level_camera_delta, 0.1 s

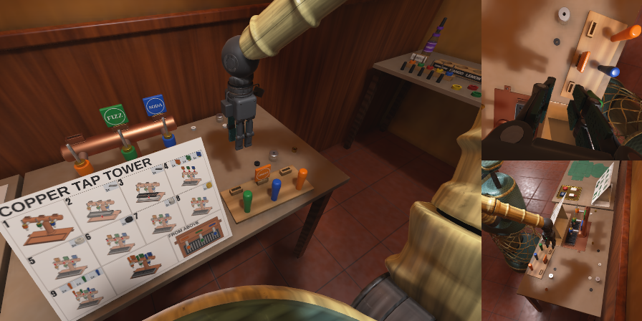R -3 403 514, -1 100 0, 46 1 -89, 33. Base. Camera 1321, 0 69 72, 100 0 0

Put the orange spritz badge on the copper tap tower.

R542529494500500499500 B500500500
